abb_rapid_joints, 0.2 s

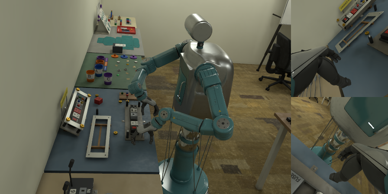R joints 69 -2 -88 71 100 -95 -107, 318 42 100, 0 0 -100, -100 -2 0, 59, tips 15 10 124, 21 84 126, 4 84 125. L joints -16 66 0 129 35 -58 43, 381 359 122, 0 0 -100, -100 1 0, 73, tips 15 -3 124, 21 -91 126, 4 -91 125. Torso joints 349. Base. Camera 528 1460 1023, -11 -87 -49, -99 7 9
T_ROB_R: MoveAbsJ [69.1,-2.4,-88.4,71.0,99.7,-95.2,-107.0], vmax, fine, tool0;
T_ROB_R: g_MoveTo 58.7;
T_ROB_R: Set_thumb [14.9,9.9,124.3];
T_ROB_R: Set_index [20.8,83.5,125.5];
T_ROB_R: Set_middle [4.0,83.6,125.1];
T_ROB_L: MoveAbsJ [-15.8,66.5,-0.3,129.3,34.6,-57.9,42.6], vmax, fine, tool0;
T_ROB_L: g_MoveTo 72.8;
T_ROB_L: Set_thumb [15.4,-2.8,124.1];
T_ROB_L: Set_index [21.1,-90.5,125.7];
T_ROB_L: Set_middle [4.2,-90.7,125.3];
Set_torso [348.7];
Set_base [0.0,0.0,0.0];

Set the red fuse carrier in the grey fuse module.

T_ROB_R: g_MoveTo 58.5;
T_ROB_R: Set_thumb [15.0,9.7,124.3];
T_ROB_R: Set_index [20.6,83.7,125.5];
T_ROB_R: Set_middle [4.1,82.5,125.1];
T_ROB_L: Set_thumb [15.5,-2.5,124.1];
T_ROB_L: Set_index [21.1,-90.7,125.7];
T_ROB_L: Set_middle [4.2,-90.3,125.3];
Set_base [-0.1,0.1,0.0];
